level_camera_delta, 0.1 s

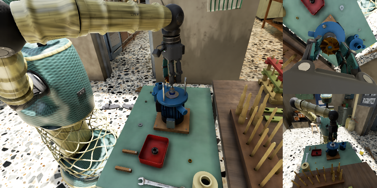R 89 334 593, -1 100 0, -26 0 97, 55. Camera 597, -7 57 82, 99 13 0

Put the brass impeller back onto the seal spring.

R500515500500500500494
